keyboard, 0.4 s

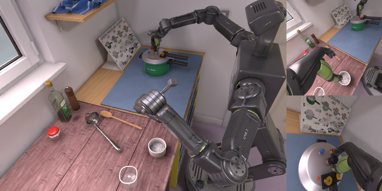R 42 679 1248, 1 100 0, -45 0 89, 23, tips 14 27 124, 24 65 126, 6 65 125, -10 43 56, -22 42 51. L -3 593 558, 26 94 21, 63 0 -78, 74, tips 15 -2 124, 23 -91 125, 6 -91 125, -10 -40 66, -21 -39 59. Base. Camera 877, -5 67 74, 100 7 0

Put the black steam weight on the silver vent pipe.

R> r1 s1 x14 thumb -2 -13 4 index 1 8 2 middle 0 4 1
